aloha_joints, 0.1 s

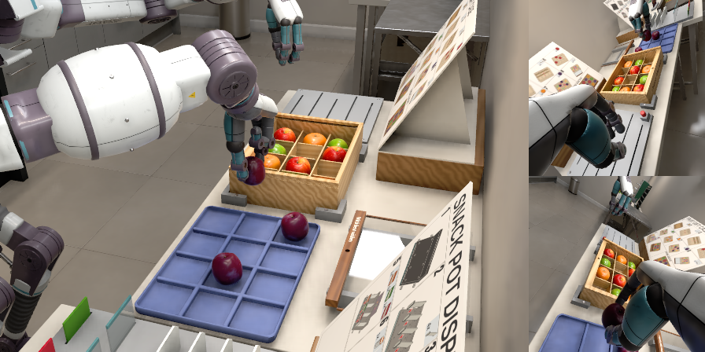R joints 130 38 -86 83 113 -66 -36, 834 -69 933, -1 0 -100, 20 98 0, 23, tips 22 28 153, 22 88 155, 9 55 79. L joints 98 69 -41 96 96 -79 -22, 745 436 961, 0 0 -100, -71 71 0, 16, tips 22 -40 153, 34 -76 155, 9 -76 154. Torso joints 273. Base. Camera 1154 -966 1459, -27 82 -50, 95 31 -1
[1.716, 1.197, -0.708, 1.676, 1.677, -1.382, -0.386, 0.13, 0.022, -0.040, 0.153, 0.034, -0.076, 0.155, 0.009, -0.076, 0.154, 2.265, 0.656, -1.498, 1.448, 1.973, -1.151, -0.628, 0.20, 0.022, 0.028, 0.153, 0.022, 0.088, 0.155, 0.009, 0.055, 0.079, 0.273, 0.000, 0.000, 0.000]

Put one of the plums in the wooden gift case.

[1.717, 1.197, -0.707, 1.676, 1.679, -1.382, -0.386, 0.13, 0.022, -0.040, 0.153, 0.034, -0.076, 0.155, 0.009, -0.077, 0.154, 2.270, 0.549, -1.506, 1.344, 1.965, -1.138, -0.630, 0.07, 0.023, 0.038, 0.152, 0.023, 0.078, 0.153, 0.009, 0.055, 0.079, 0.271, 0.000, 0.000, 0.000]
